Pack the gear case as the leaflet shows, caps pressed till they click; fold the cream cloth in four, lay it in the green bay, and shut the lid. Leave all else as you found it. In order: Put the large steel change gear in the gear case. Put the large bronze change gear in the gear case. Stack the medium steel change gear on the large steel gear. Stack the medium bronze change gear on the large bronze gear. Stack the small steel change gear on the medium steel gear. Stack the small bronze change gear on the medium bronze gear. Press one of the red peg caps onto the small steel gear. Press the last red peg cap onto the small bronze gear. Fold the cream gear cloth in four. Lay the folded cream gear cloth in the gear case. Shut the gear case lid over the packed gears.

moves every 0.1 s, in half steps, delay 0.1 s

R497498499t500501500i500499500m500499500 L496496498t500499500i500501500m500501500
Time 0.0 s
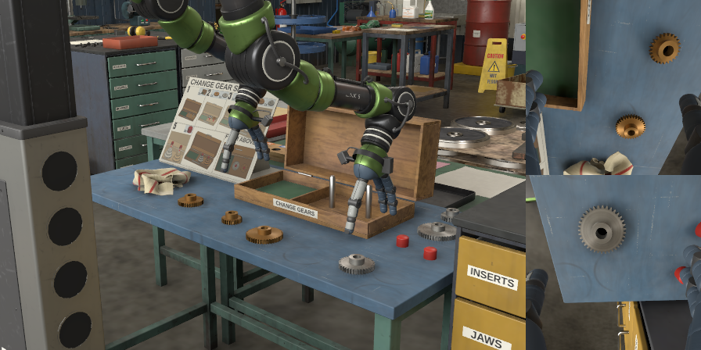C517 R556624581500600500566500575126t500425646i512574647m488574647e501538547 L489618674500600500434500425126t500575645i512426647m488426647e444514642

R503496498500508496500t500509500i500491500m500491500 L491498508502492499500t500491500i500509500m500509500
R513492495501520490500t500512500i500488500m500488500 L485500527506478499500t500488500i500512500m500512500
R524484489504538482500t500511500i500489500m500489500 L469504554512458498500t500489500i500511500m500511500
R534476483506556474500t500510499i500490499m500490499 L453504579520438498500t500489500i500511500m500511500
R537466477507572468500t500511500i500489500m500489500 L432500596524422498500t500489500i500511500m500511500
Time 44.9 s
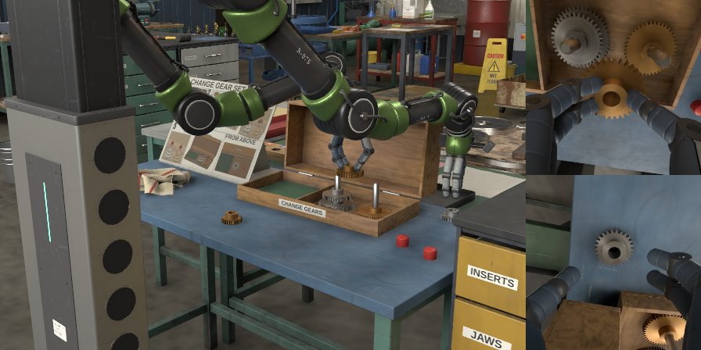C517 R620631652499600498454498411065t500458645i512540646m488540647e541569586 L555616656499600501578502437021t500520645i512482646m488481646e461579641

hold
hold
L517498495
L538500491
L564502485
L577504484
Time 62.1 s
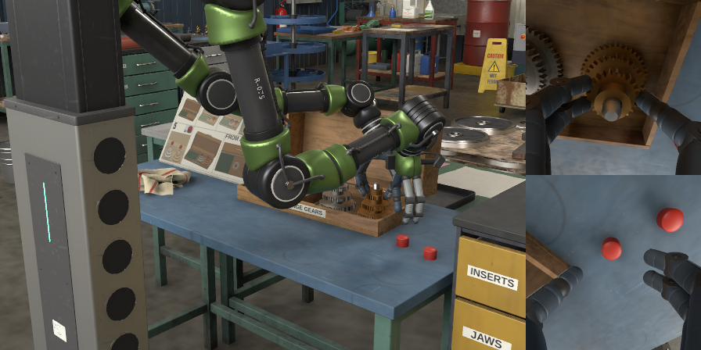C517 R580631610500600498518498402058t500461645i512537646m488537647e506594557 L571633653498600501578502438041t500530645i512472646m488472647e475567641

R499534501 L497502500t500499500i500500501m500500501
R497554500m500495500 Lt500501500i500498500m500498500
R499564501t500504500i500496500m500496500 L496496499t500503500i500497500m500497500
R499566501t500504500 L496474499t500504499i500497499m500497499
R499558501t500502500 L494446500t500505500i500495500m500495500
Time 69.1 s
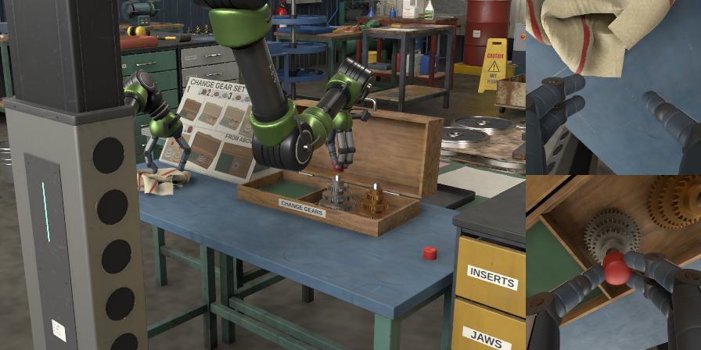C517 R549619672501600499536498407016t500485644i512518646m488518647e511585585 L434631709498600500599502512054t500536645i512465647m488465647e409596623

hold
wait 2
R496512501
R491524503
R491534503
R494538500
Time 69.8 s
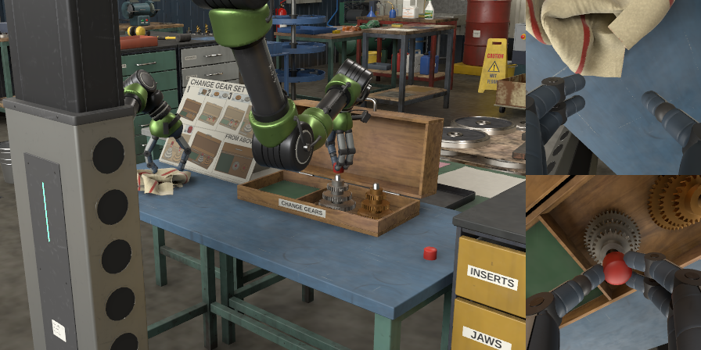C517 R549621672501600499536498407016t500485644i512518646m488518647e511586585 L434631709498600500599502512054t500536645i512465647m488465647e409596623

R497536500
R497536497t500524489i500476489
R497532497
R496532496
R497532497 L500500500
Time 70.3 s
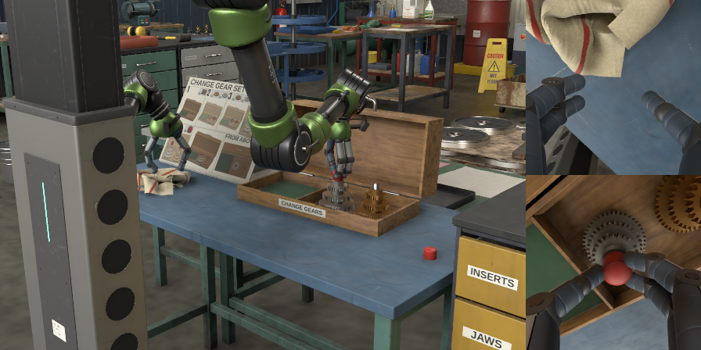C517 R549626672501600499536499407016t500484644i512518646m488518646e510586584 L434631709498600500599502512054t500536645i512465647m488465647e409596623

Rt500527486i500478492m500477491
hold
hold
hold
R497518494
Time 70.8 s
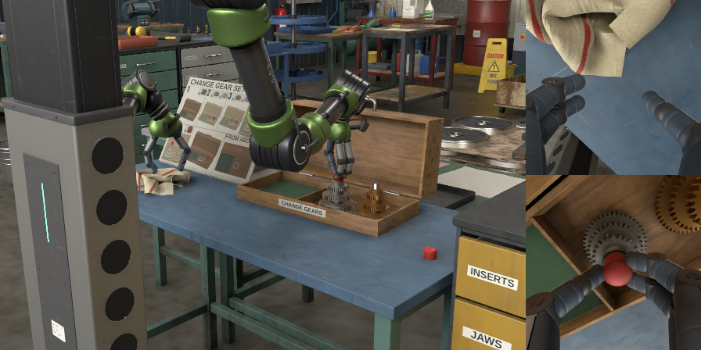C517 R549626672502600499536499407016t500485644i512519645m488518646e510586584 L434631709498600500599502512054t500536645i512465647m488465647e409596624

R497508494
R497498494
R496490496
R496490496
hold
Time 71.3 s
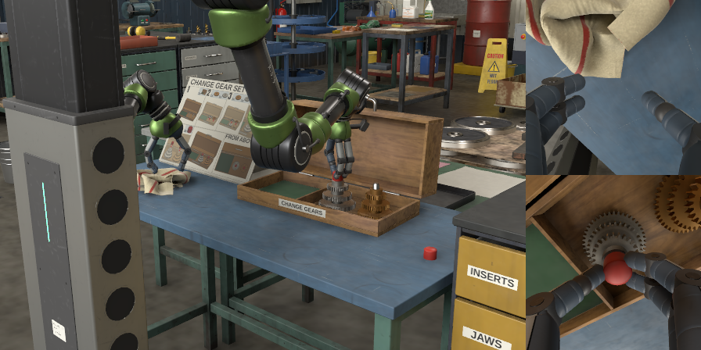C517 R549626672501600498536498407016t500485644i512518646m488518646e510586584 L435632709498600500599502512054t500536645i512465647m488465647e409597624

R496492496
L497498497500500500500
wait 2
R496494496500500500500t500514494i500489496m500488496
Rt500501500i500499500m500499500
Rt500499500i500501500m500501500
R497490497t500498500i500503500m500503500
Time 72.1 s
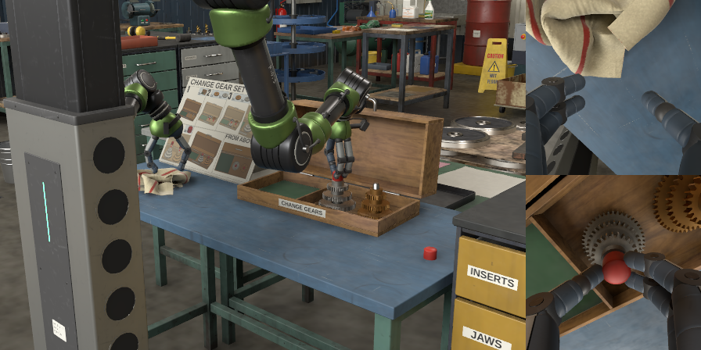C517 R549625672501600498536498407019t500482645i512519647m488518647e510586584 L434631709498600500599502512054t500536645i512465647m488465647e409596624

R499470496t500497499i500504499m500504499
R504452485t500492500i500508500m500508500
R528450448500504500500t500488500i500510500m500510500
R549466405500510500500i500507500
R570492365500514500500
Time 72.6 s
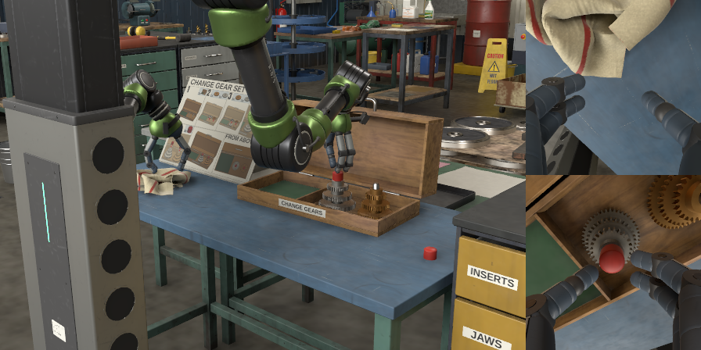C517 R550619669501600498536498407038t500472645i512528646m488527647e511587582 L434632709498600500599502512054t500536645i512465647m488465647e409596624

R579512346500516500500i500501500
R583524336500516500500
R584530334500516500500
R584532334499516501500
R584532334499516501500
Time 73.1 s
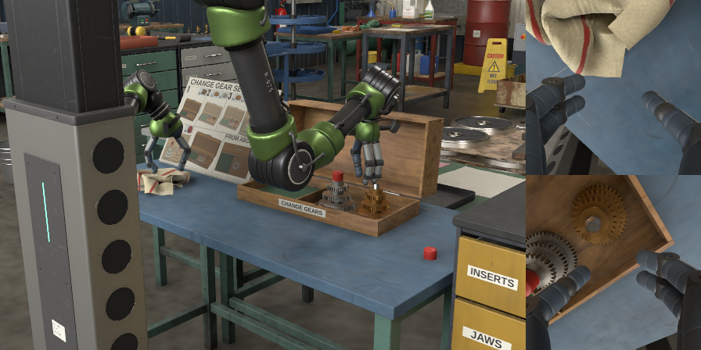C517 R566622639501600499526499403044t500469645i512530646m488530647e509592566 L434631709498600500599502512054t500536645i512465647m488465647e409596624

R584532334497516500500
R584532334499518499500
R583532338499518499500
R579532346499516499500
R565526369499512499500
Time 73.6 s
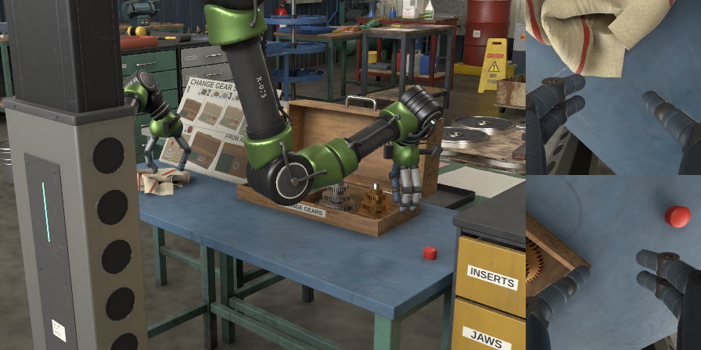C517 R582628608500600499515499401044t500469645i512530646m488530647e509594556 L434631709498600500599502512054t500536645i512465647m488465647e409596624

R549518399499510499500
R531510437
hold
hold
hold
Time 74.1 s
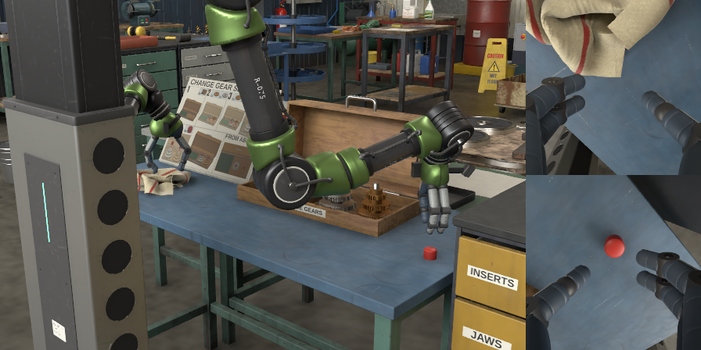C517 R591631592500600498509498400044t500469645i512530646m488530647e510593553 L434631709498600500599502512054t500536645i512465647m488465647e409596624

R499500499
hold
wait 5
R499516501
R500536500
R500556500
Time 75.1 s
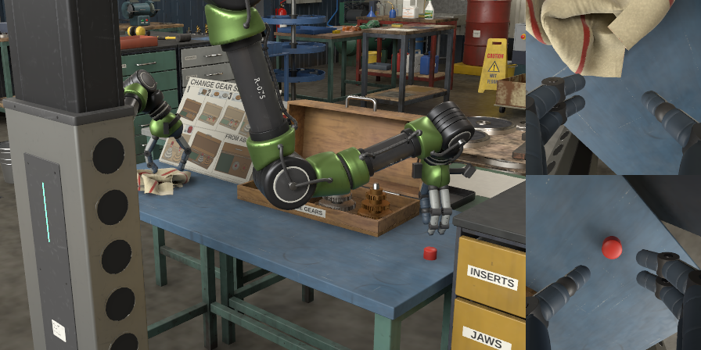C517 R591632592500600498509498400044t500469645i512530646m488530647e510594553 L434631709498600500599502512054t500536645i512465647m488465647e409596624

R501564499
R501564499
R501558499
R500540500
hold
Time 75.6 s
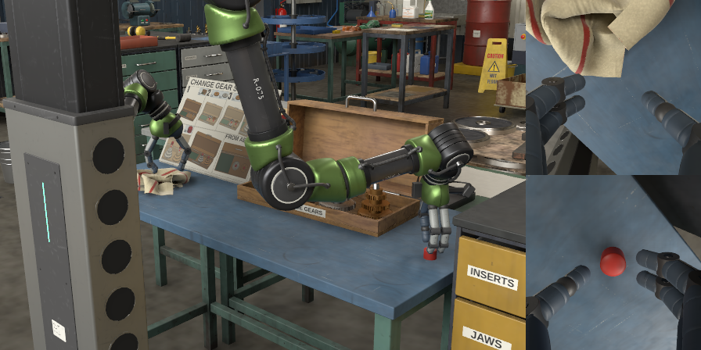C517 R591644592500600498509498400044t500469645i512530646m488530647e509594553 L434631709498600500599502512054t500536645i512465647m488465647e409596624

hold
hold
hold
Rt500503500i500496500m500496500
Rt500511500i500488500m500488500
Rt500511500m500488500
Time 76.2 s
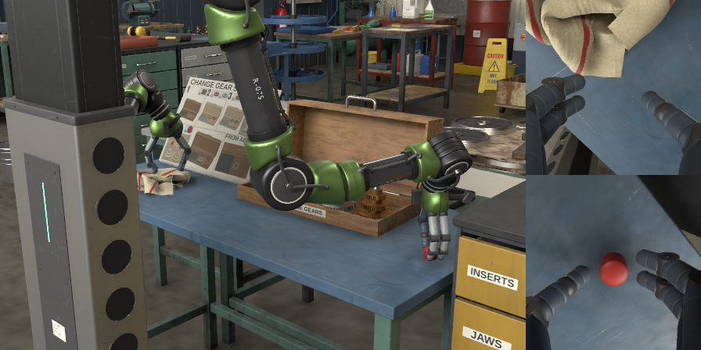C517 R591646592500600498509498400041t500470645i512528646m488528647e509594553 L434631709498600500599502512054t500536645i512465647m488465647e409596624

Rt500511500i500488500m500488500
Rt500505500i500496500m500499499
Rt500507498i500494498m500494498
R499500499t500518492i500487494m500485494
Rt500523488i500482492m500480492
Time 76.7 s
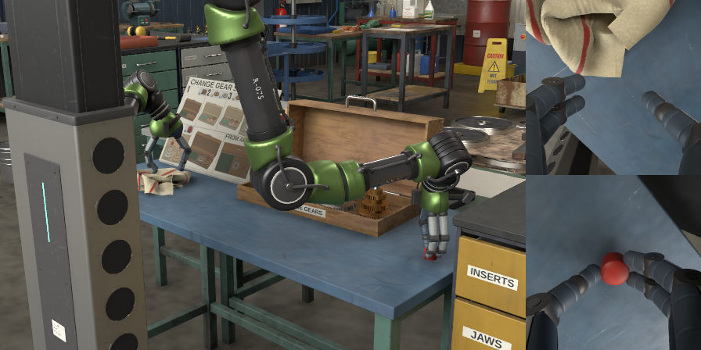C517 R591646592500600498509498400020t500481645i512517646m488518646e509594553 L434631709498600500599502512054t500536645i512465647m488465647e409596624

R500496500
R497478503t500522490i500482493m500480492
R494452511i500481492
R488424531t500522490m500479491
R479406556
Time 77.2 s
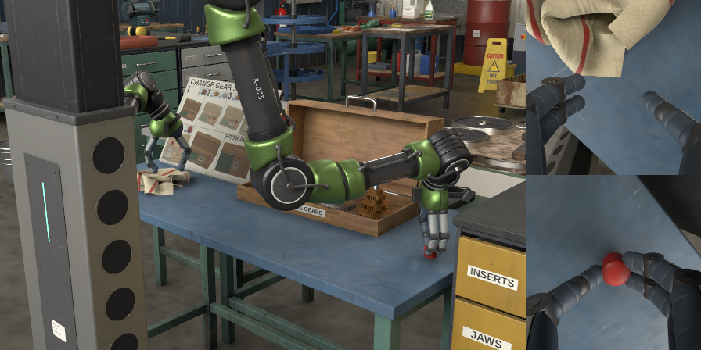C517 R591642593500600498509498400017t500483644i512517646m488517646e509594554 L434631709498600500599502512054t500536645i512465647m488465647e409596624

R469410592500498500500t500523489i500480492m500478491
R459424621500496500500
R450444644501494501500t500524488i500479491m500477490
R446456653501494501500
R443462659501494501500
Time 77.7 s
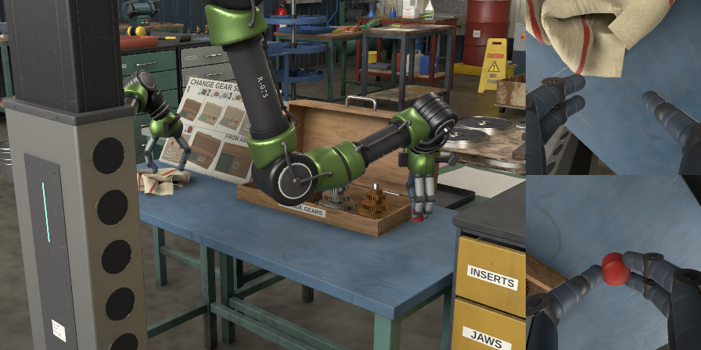C517 R584628613501600498511498401017t500483643i512517646m488517646e511593560 L434631709498600500599502512054t500536645i512465647m488465647e409596624

R443464659501494501500
R446466656500494500500
R448466648501494499500
R456472624501494499500
R466478594
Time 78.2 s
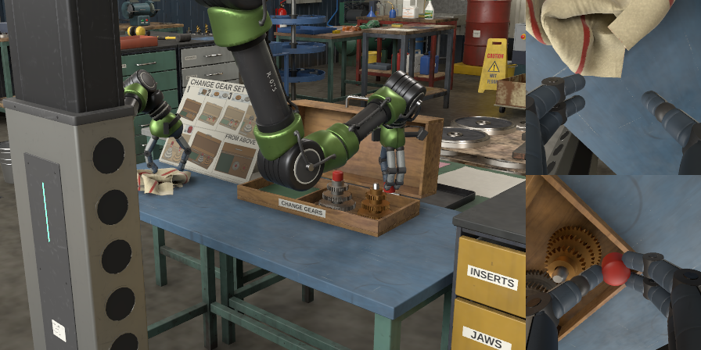C517 R574621643501600497515497401017t500483643i512517646m488517646e515589573 L434631709498600500599502512054t500536645i512465647m488465647e409596624

R478486558
hold
hold
hold
R500498497501500501500
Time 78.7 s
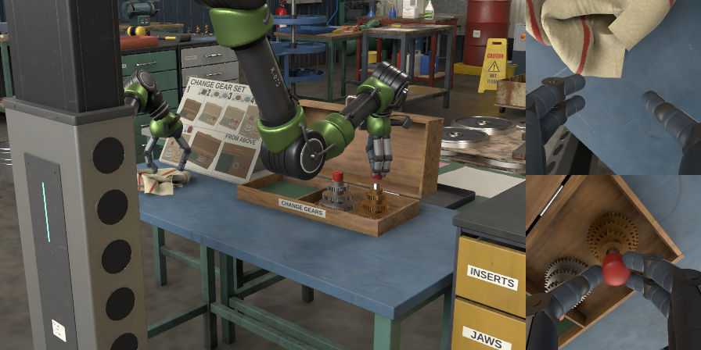C517 R571619653501600498517498401017t500483643i512517646m488517646e516587577 L434631709498600500599502512054t500536645i512465647m488465647e409596624

hold
hold
R497512500
R493524501
R493536501
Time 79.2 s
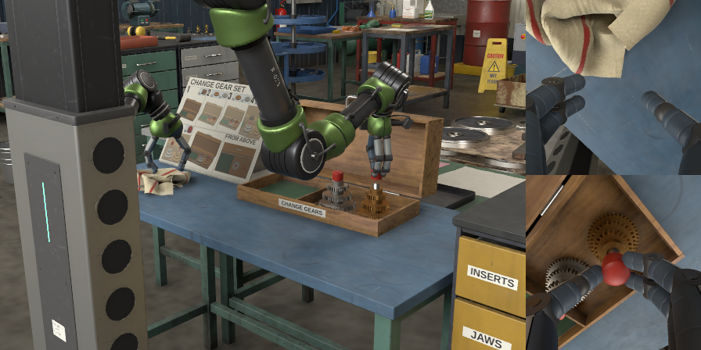C517 R571620653500600498517498401017t500483643i512517646m488517646e516587576 L434631709498600500599502512054t500536645i512465647m488465647e409596624

R496538501
R499536499
R499534499
R496532499
R496532499
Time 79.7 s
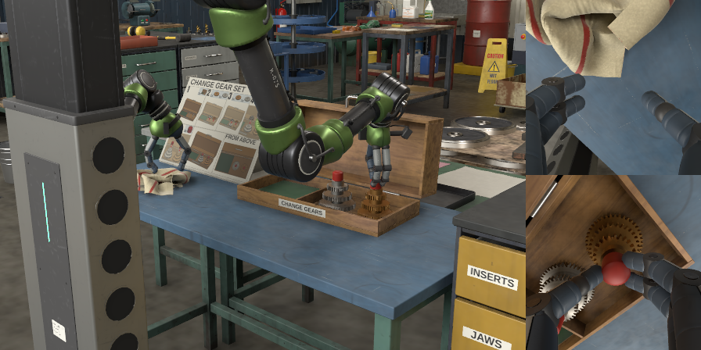C517 R571626653500600498516498401016t500483643i512517646m488517646e515588576 L434631709498600500599502512054t500536645i512465647m488465647e409596624

hold
R496530499
hold
hold
R494518497
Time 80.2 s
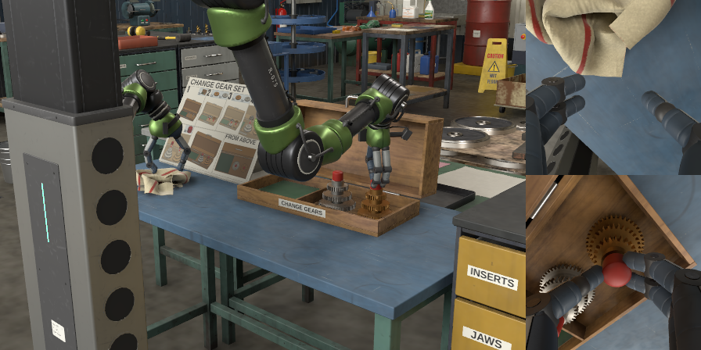C517 R571626653501600499516499401016t500484643i512517645m488518645e515588576 L434631709498600500599502512054t500536645i512465647m488465647e409596624

R494508497
R494498497
R494492497
R494490497
hold
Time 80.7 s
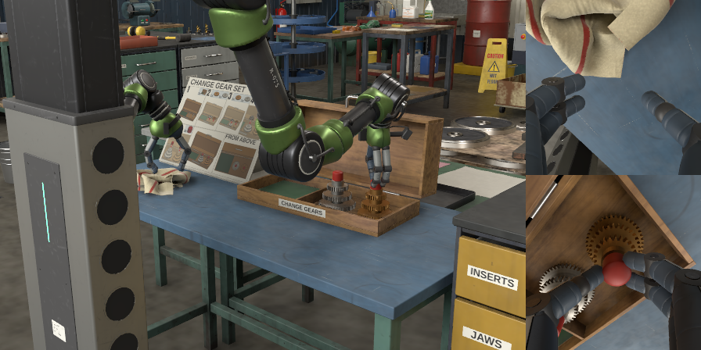C517 R571626653500600498517498401016t500484643i512517645m488518646e515588576 L435632709498600500599502512054t500536645i512465647m488465647e409597624

hold
hold
R494494500t500519492i500484494m500483494 L497520500500498500500t500496501i500504500m500504500
R494496500t500507497i500494498m500494498 L499542501500494500500t500488501i500512500m500512500
R494494500t500499500i500501500m500501500 L497564503500492500500t500488500i500512500m500512500
